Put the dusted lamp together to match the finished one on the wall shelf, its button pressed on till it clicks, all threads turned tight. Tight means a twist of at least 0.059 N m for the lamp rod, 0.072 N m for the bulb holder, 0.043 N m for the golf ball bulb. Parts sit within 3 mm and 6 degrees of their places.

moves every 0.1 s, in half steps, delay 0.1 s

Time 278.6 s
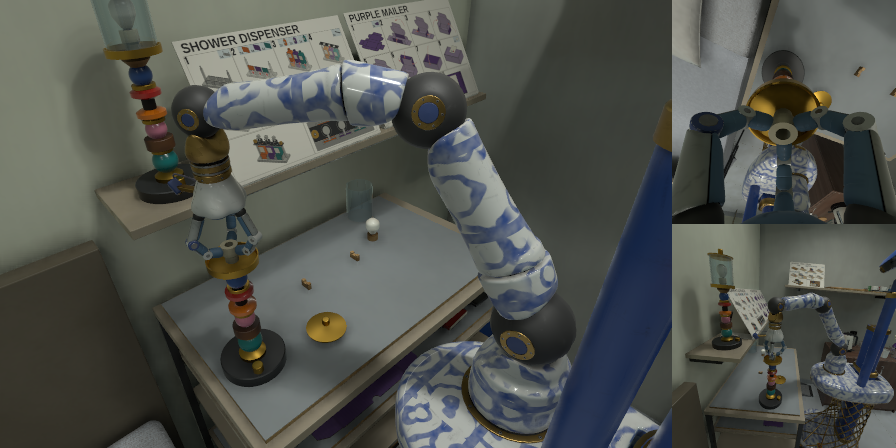C533 R449609401501600500586499550025t500478632i517510632m483510632e529545386

R502498499501578502500
R500498500501536502500i494498497
R500498500500508500500
Ri495499498m505497497
Rt500503498i496499498m504498497
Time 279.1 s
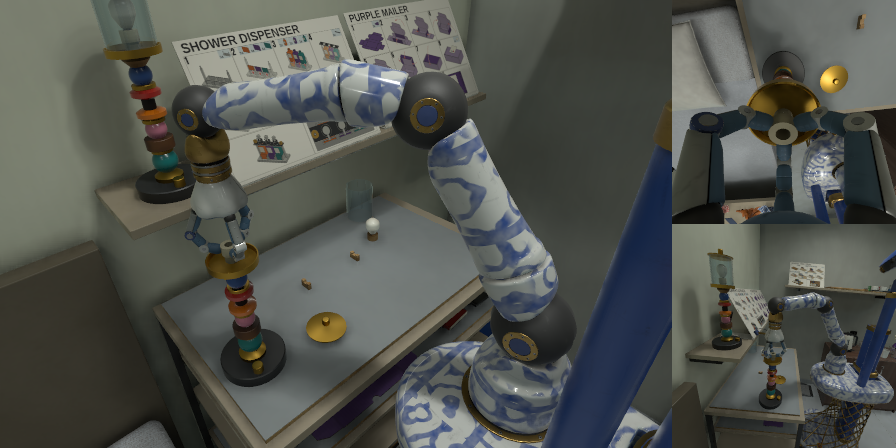C533 R449609401501600500600500507025t500479632i517510632m483510632e528544383

Rt500501499i498499499m502499499
Rt500500501i500499500m501500500
Rt500499500i501500500m499500500
Rt500498500i501501500
Rt500498499i502501499m498501499
Rt500497499i502502499m498501499
Rt500498500i503502500m497502500
Rm497502500
hold
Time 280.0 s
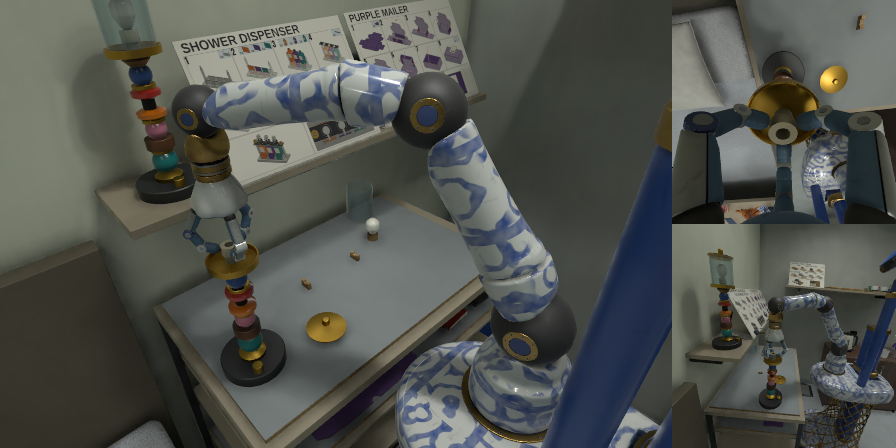C533 R449609401501600500600499508033t500474632i521512632m479512632e528544383

Ri501500500
R500500500500476500500e502502511
R500500500500436500500
R501500502500410500500
R500500500500402500500
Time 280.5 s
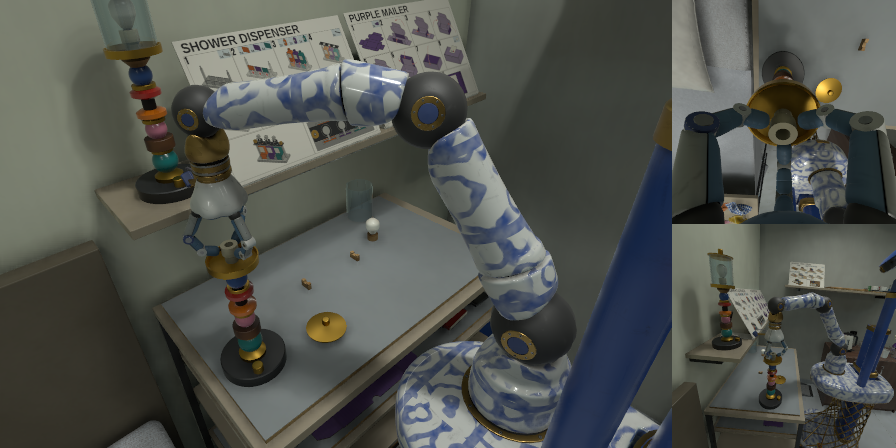C533 R449609401500600500592500539035t500474632i522513632m478513632e528544385

R500500500500400500500
R498500501500400500500e502508522
R498500501500400500500
R501498502500400500500
R500498500499400498500
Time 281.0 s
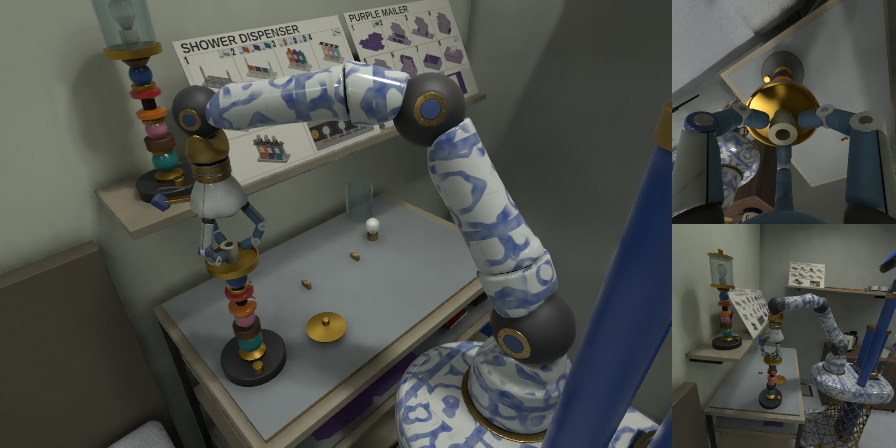C533 R449609401500600500521500598035t500474632i522513632m478513632e529546390

R500500500501400497500
R499502498500400500500e502510522
R499500498500400500500
R500500500500400500500
R500500500500402500500
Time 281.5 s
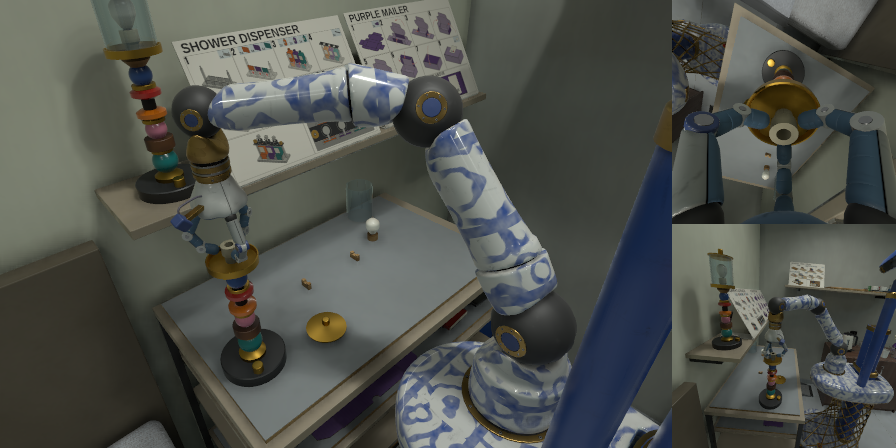C533 R448609401500600501431499573035t500474632i522513632m478513632e530548395

R500500500500402500500e499514526
R500500500499400498500
R500500500499400498500
R499500498500402500500
R502500499502400499500e498518527
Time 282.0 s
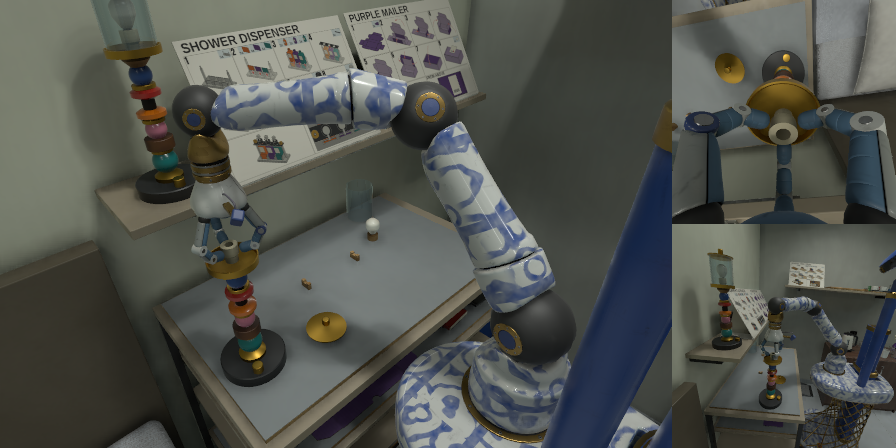C533 R448609401499600500401499486035t500474632i522513632m478513632e530551401

R502500499502400499500
R500500500500400500500
R499500498500400500500
R500500500500402500500e494524525
R502500499500400500500
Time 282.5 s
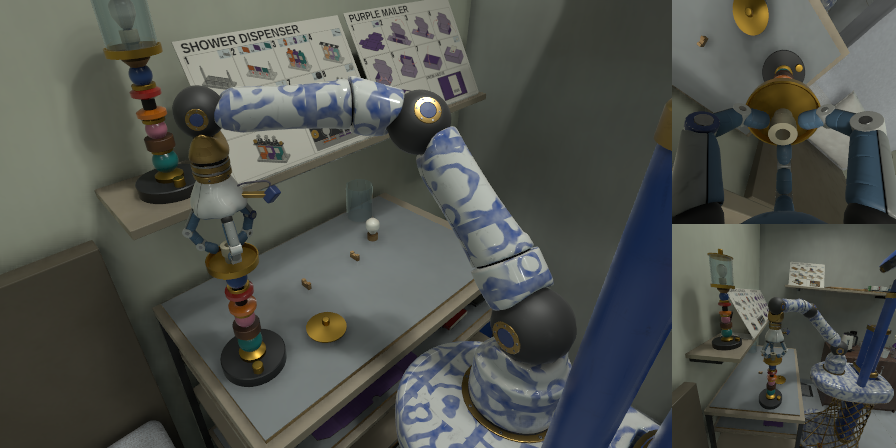C533 R448609400499600500456500410035t500474632i522513632m478513632e529556407

R503500501500400500500
R502500499502402499500
R500500500502400499500e488526519
R500500500500400500500
R501500502500400500500
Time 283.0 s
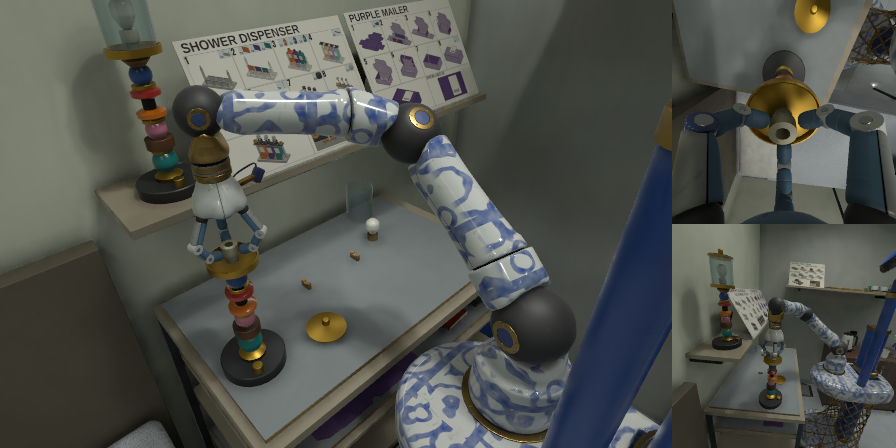C533 R449609400500600499548500412035t500474632i522513632m478513632e528562413

R503500501502400499500e489524513
R500500500502424499500
R500500500500464500500
hold
hold
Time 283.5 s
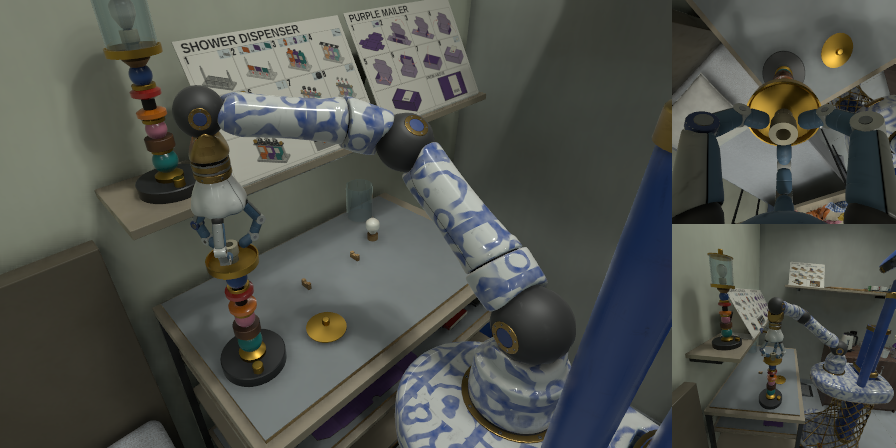C533 R449609400500600500591500459035t500474632i522513632m478513632e526567416

Rt500505500i496498500m504498500
hold
Rt500505500m504498500
Rt500498500i496498500m504497500
Ri496498500m504497500
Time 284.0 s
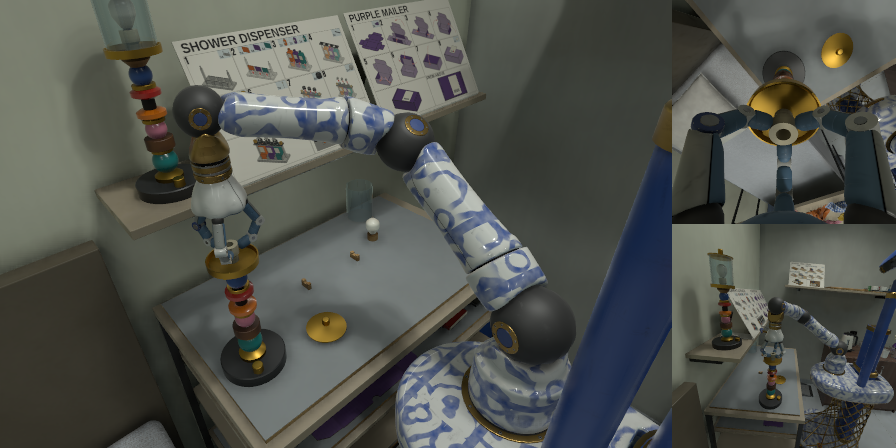C533 R449609400500600500591500458027t500478633i518511632m482511632e526567416

Rt500500499i499499499m501499499
Rt500504498i497498497m503498497
Rt500506498i494497496m506497496
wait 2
R500498500500524500500t500504498
R500498500500564500500
R500498500500592500500e505482490
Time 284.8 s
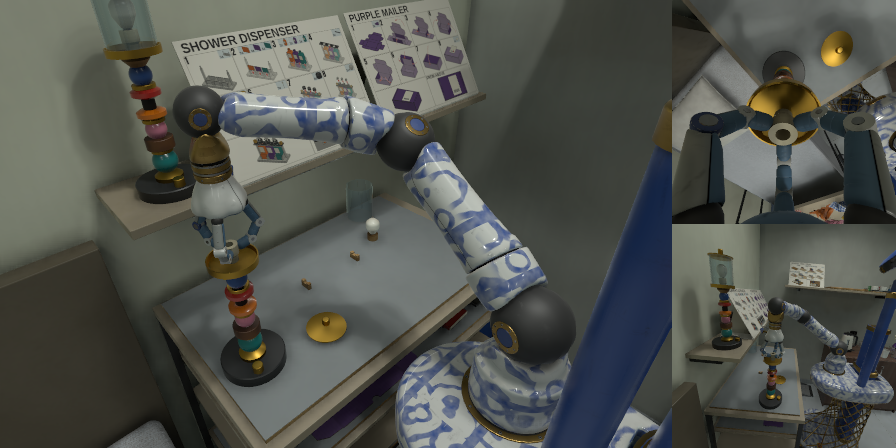C533 R449609401500600500588500452025t500478632i517510632m483510632e526567416

R500498500500600500500
R500500500498600501500
R500498500500600500500
R500498500500600500500e506480482
R500498500498600501500
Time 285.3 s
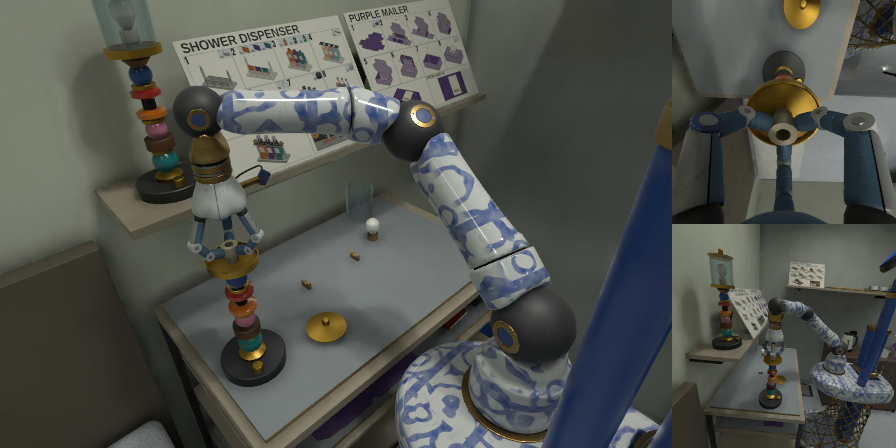C533 R449609400500600500514500401025t500479632i517510632m483510632e528561411

R500498500498600501500
R500498500500600500500
R500498500500600500500e504482479
R500498500500600500500
R500498500500600500500
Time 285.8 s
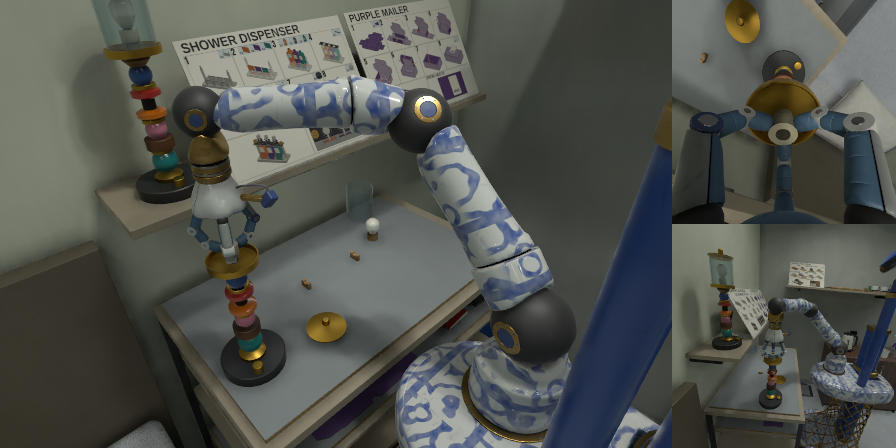C533 R448609400500600500426500432025t500479632i517510632m483510632e530555406

R500498500501600502500
R501498502501600502500e503486482
R501498502500600500500
R500498500498600501500
R500498500499600503500i493498497
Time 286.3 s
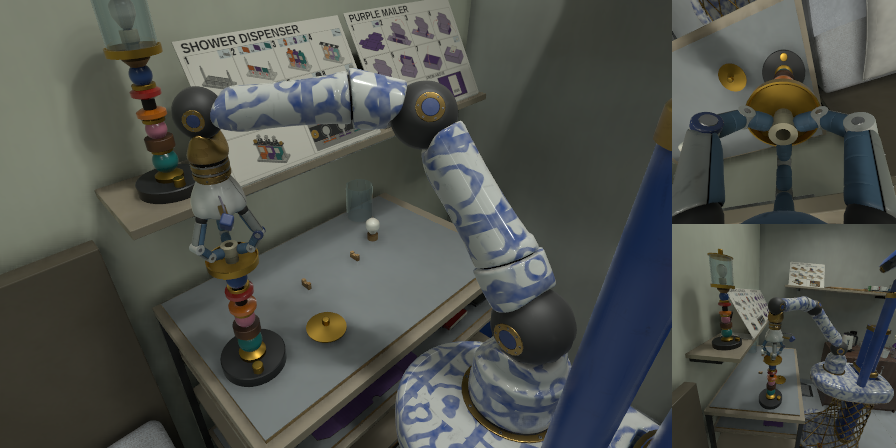C533 R448609401500600501403500522025t500479632i517510632m483510632e530551399

R503498501500600500500
R502498499500600500500
R500498500500600500500e500492484
R503498501501600502500
R501500502501600502500
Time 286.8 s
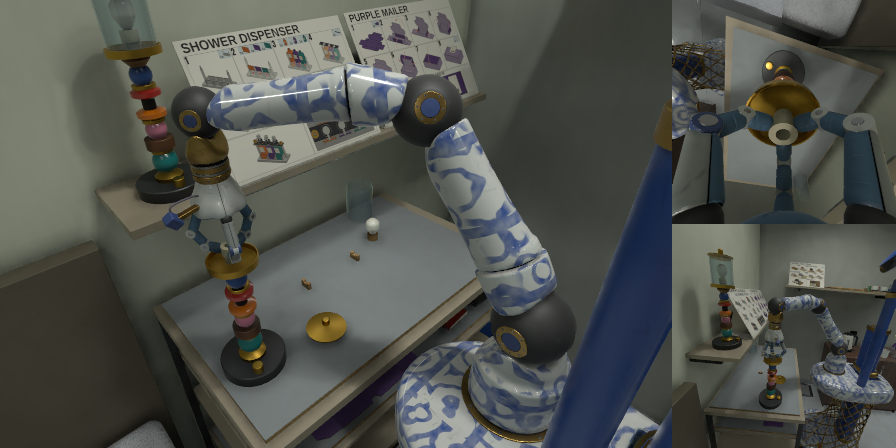C533 R448609401500600500463500593025t500479632i517511632m483510632e529547393

R502498499500600500500
R502498499500600500500
R502498499500600500500i494497496m507497496e499496487
R502498499501600502500
R500498500501600502500
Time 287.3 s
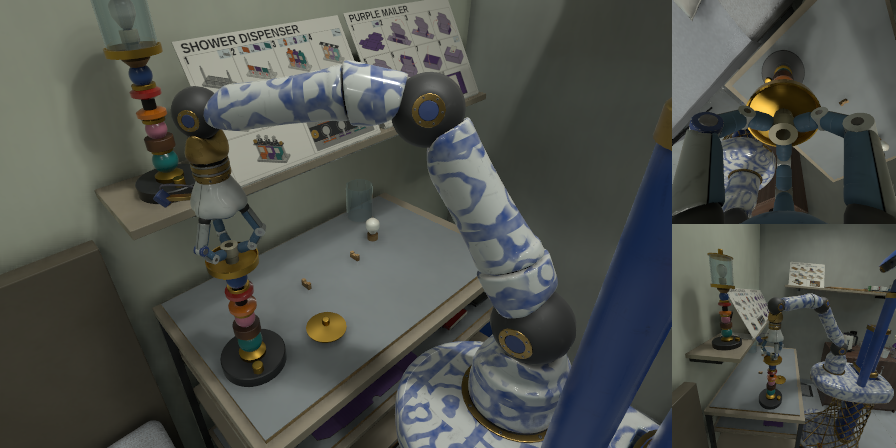C533 R449609401501600500555499583025t500479632i517510632m483510632e529545388

R502498499500600500500
R502498499500600500500
R500498500500576500500
R500498500500536500500
hold
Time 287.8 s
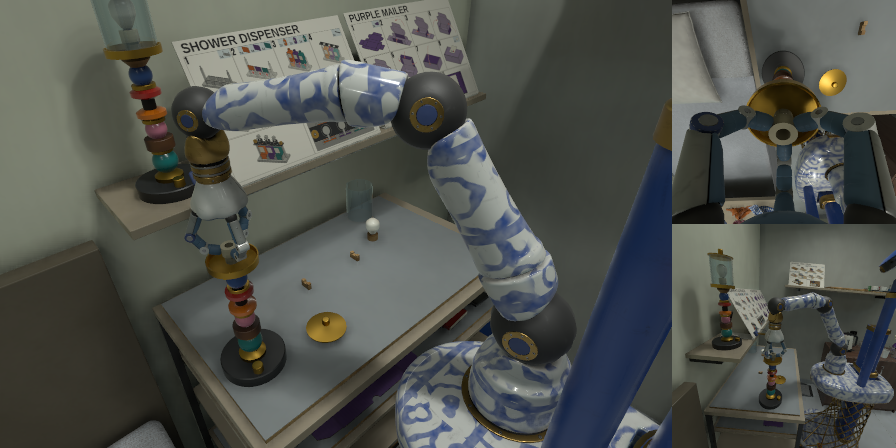C533 R449609401501600500600499509025t500479632i517510632m483510632e528544384

hold
Rt500503498i495498497m505498497
Rt500501499i498499499m502499499
Rt500499500i501500500m499500500
Rt500499500i501501500m499501500
Rt500498500i501501500m499501500
Rt500497500i502501500m498501500
Rt500496500i503502500m497502500
Rt500498500m497502500
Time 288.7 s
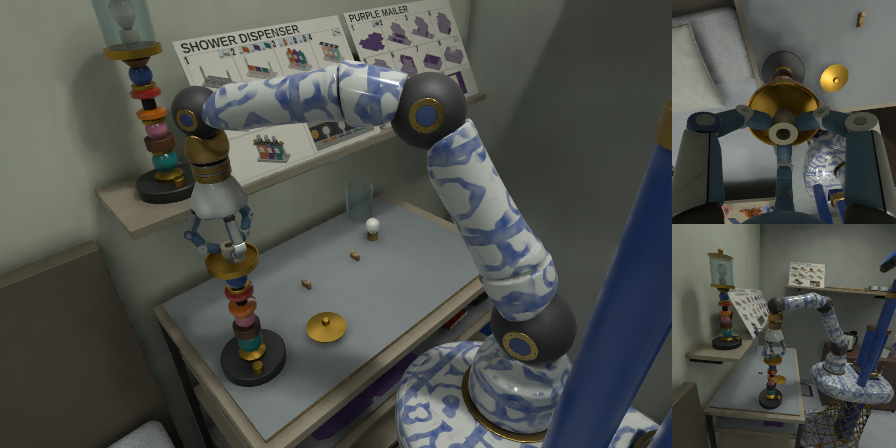C533 R449609401501600500600499505030t500476632i519512632m481511633e528544384

Ri502501500
Ri502500500
R502500499500494500500t500500501m499500500
R502500499500456500500i501500500e505502511
R500500500500416500500
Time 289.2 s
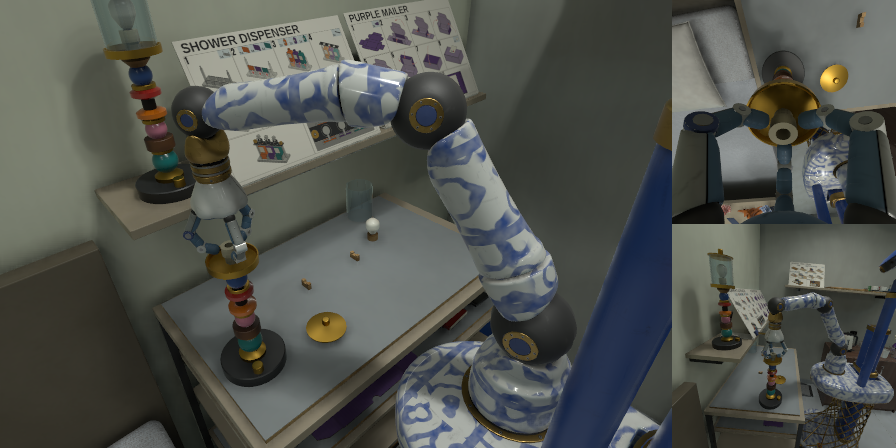C533 R449609401501600500600499507036t500474632i522513633m478513633e528544384

R499500503500400500500
R499498503500398500500
R501500502500398500500
R500500500500398500500e504506521
R498500501500398500500
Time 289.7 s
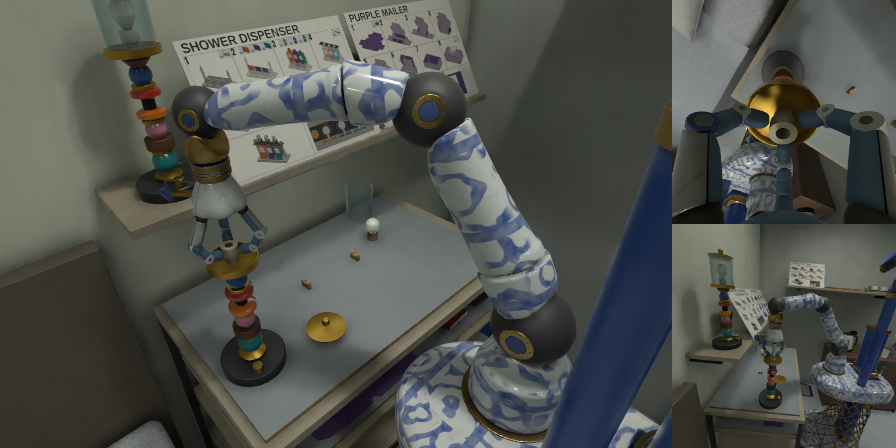C533 R449609401501600500556499583036t500474633i523513633m478513633e529545388

R498500501500398500500
R500500500500396500500
R500500500499396498500e503510524
R500498500500398500500
R498500501500398500500
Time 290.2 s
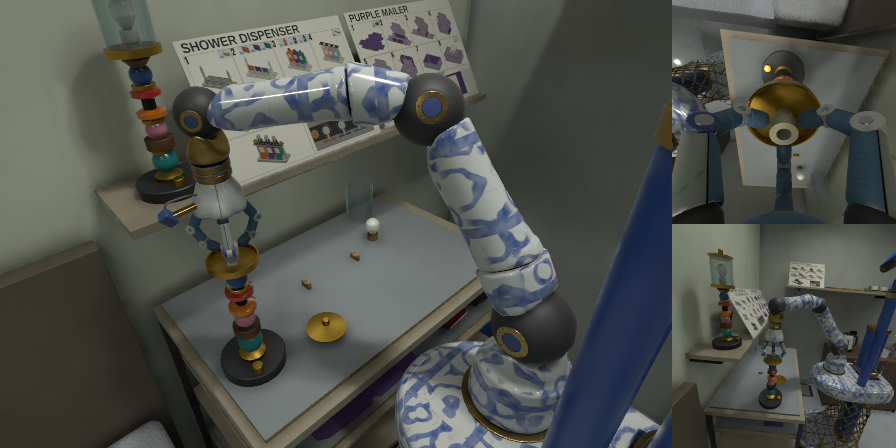C533 R449609401500600501461500592036t500474633i523513633m478513633e530547393

R499500498502398499500e498514524
R499500498500398500500
R500500500499398498500
R502500499501396497500
R499500498500396500500e499518526
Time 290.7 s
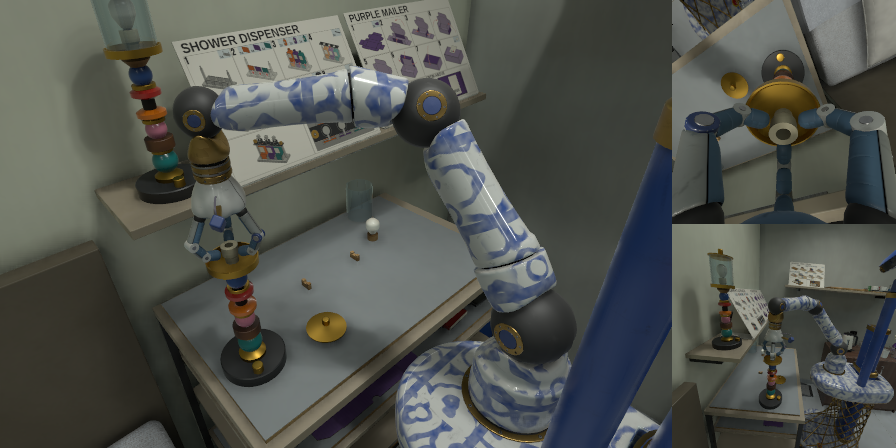C533 R448609401499600500402499518036t500474633i523513633m478513633e530550400

R500500500500398500500
R501500502500398500500
R501500497500406500500e496520524
R502500499502442499500
R500500500502480499500
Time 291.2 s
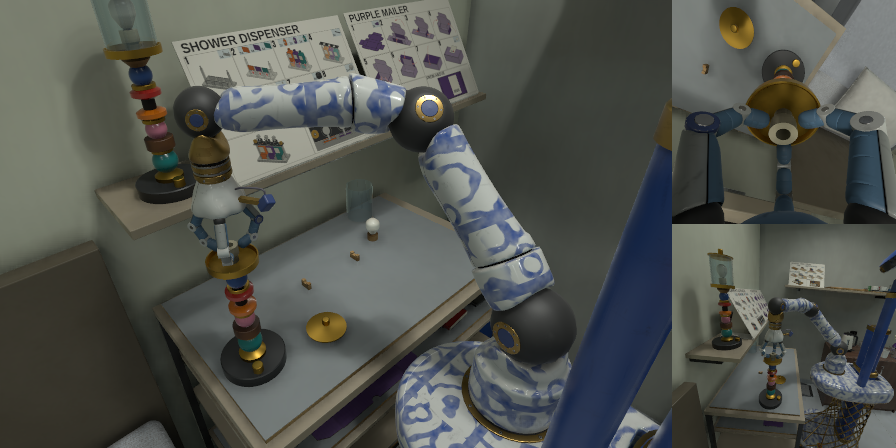C533 R448609400499600500429499429036t500474633i523513633m478513633e530555406

hold
Rt500503500i497499500m502498500
Rt500505500i496498500m504497500
Rt500505500i496498500m504498500
Rt500504500i496497500m505498500
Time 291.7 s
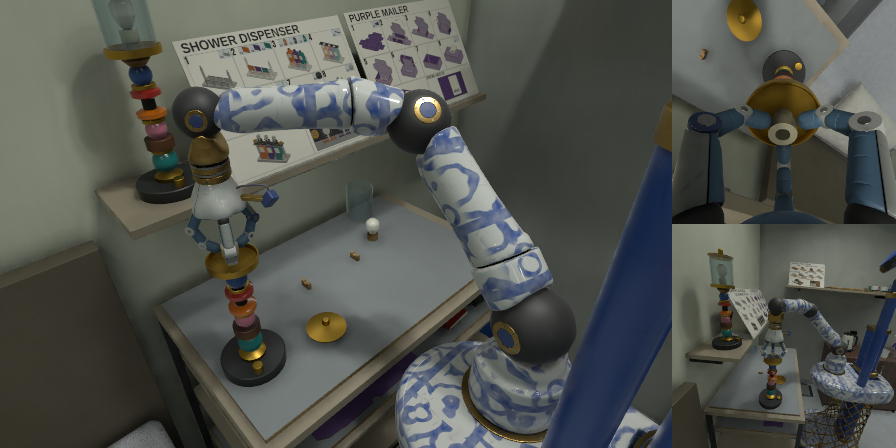C533 R448609400500600500436500423032t500476633i521512633m479512633e529556407

Rt500498500i496497500m505498500
Rt500500499i499499499m502499499
R500500500t500503497i496498497m504498497
Rt500506496i494497495m506497495
Ri493497496m506496496
Rt500505498
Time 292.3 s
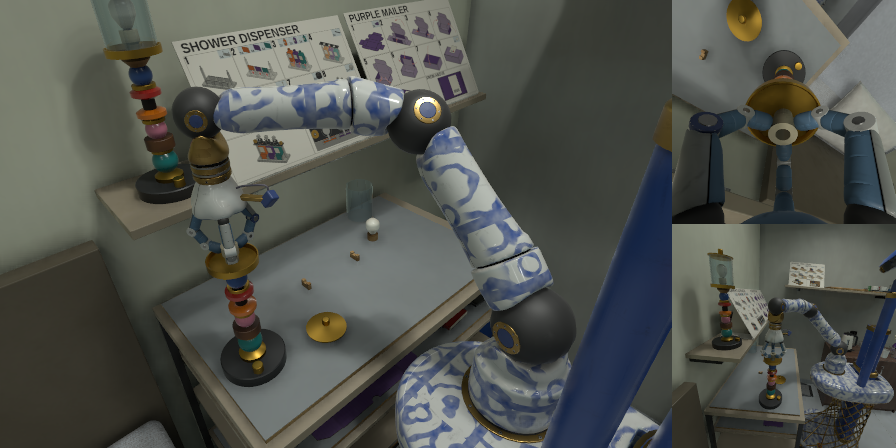C533 R448609400500600500436500423026t500478632i518510632m483510632e529556407

R500498500500508500500t500504498
R500498500498544501500
R500498500498582501500
R500498500500600500500
R500498500500602500500e501484478
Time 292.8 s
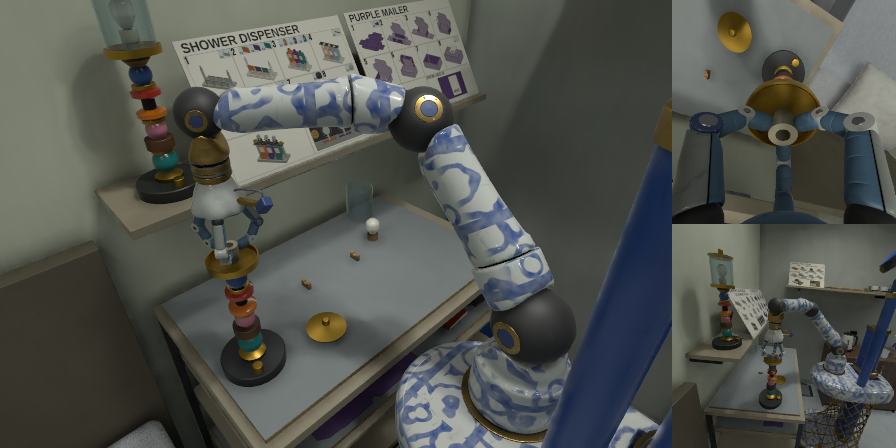C533 R448609400499600500414499448025t500478632i517510632m482510632e530554404

R501498502500602500500
R501498502500602500500
R500498500501604502500
R501498502501604502500e502488480
R503498501500602500500
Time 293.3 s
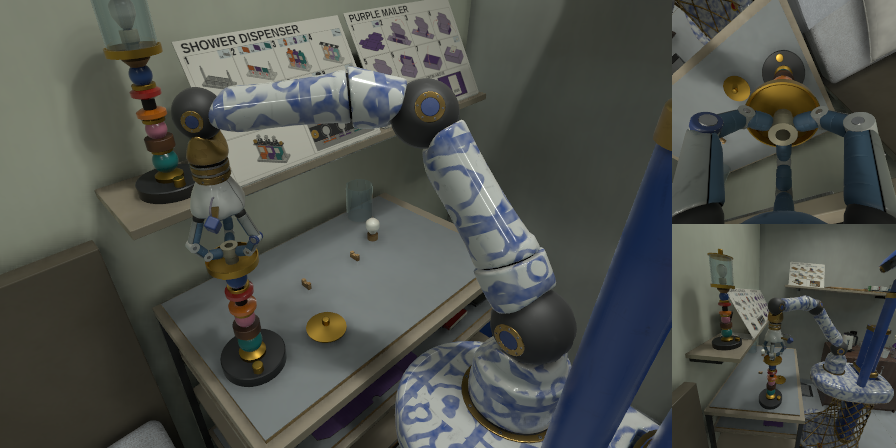C533 R448610401500600501410500543025t500478632i518510632m483510632e530549397

R500498500500602500500t500503499i495498497m504495497
R502498499501604502500i496500498m502494498
R503498501501604502500t500502499
R503500501498602501500i495501498m501493497e499494487
R502500499498604501500t500503499
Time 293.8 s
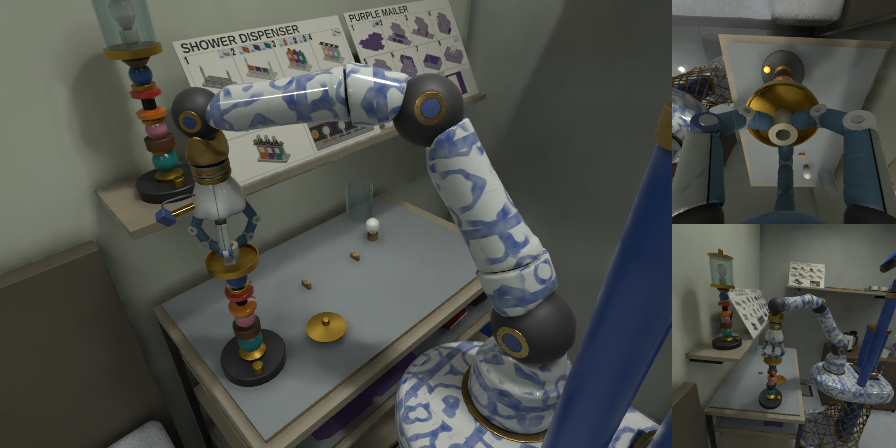C533 R448609401500600501487499599025t500478632i519507632m484512632e529546391

R502500499500604500500i494500498m503494497
R502500499500602500500t500504498i493501497
R502498499501602502500i492501496m505494496
R502498499500604500500i494501497m503495497e499496487
R500498500500604500500t500502499i494502498m502494498
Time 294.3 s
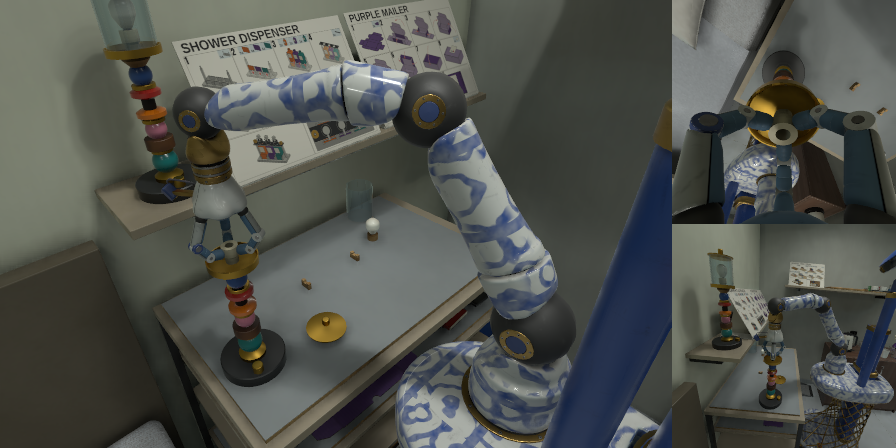C533 R449610401500600500575500566025t500478632i519508632m483510632e529545386

R500498500500596500500t500503498m502492497
R502500499500560500500i494500497
R500500500500522500500t500505498i493499497m503493497
Rm504495497
Ri494498497
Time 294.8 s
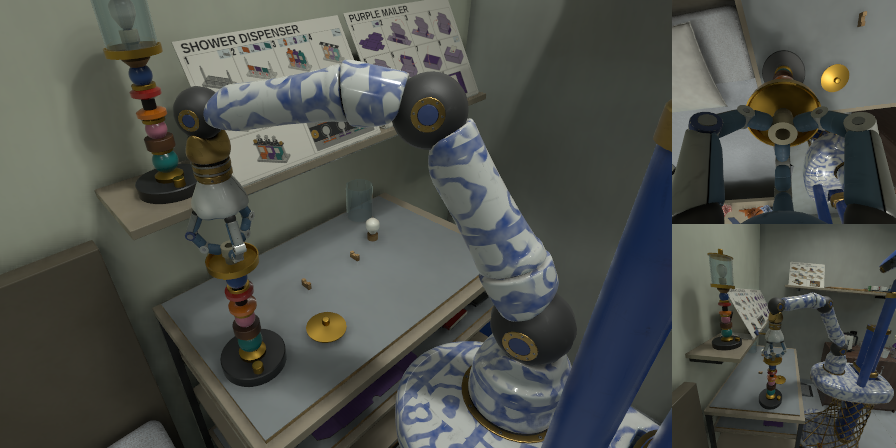C533 R449609401500600499600500505025t500478632i517510631m482508631e528544384

Rt500503499i495498498m504497498
Rt500501499i498499499m501499499
Rt500499500i501500500m499500500
Rt500499500i501501500m499500500
Rt500498500i501501500m498500500
Rt500497500i502502500m498501500
